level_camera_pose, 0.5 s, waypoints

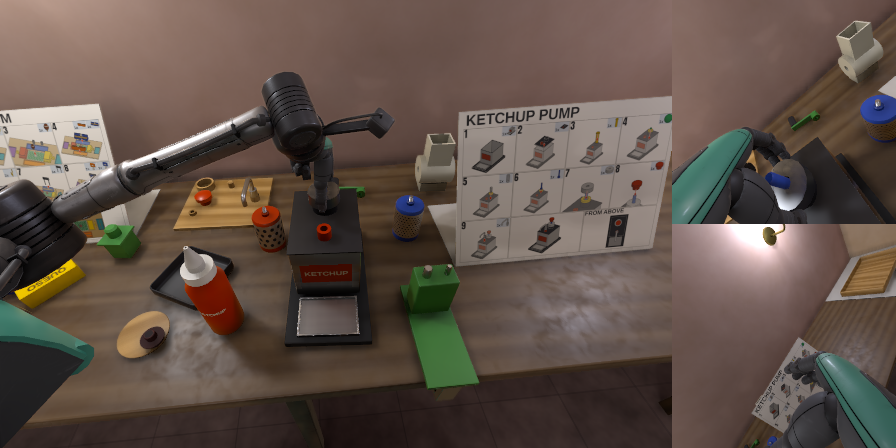R 386 -66 163, -59 37 72, 81 26 53, 96, tips 15 -12 123, 21 106 124, 4 106 125, -13 107 122, -28 104 102. L -36 344 432, 1 100 -1, -2 -1 -100, 59, tips 15 -10 125, 24 -84 126, 6 -84 125, -10 -40 66, -21 -39 59. Base. Head 22 39. Camera 519, -3 70 71, 100 4 0
R597484291441537572581526553096t500500500i500500500m500500500r500500500l500500500 L491586358501600499498499400059t500500500i500500500m500500500r500500500l500500500 B500500500 E500500

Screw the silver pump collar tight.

R597484291442537572581526552096 L491586358500600499446499416038t501485499i499508499m500509499r500500498l500500498
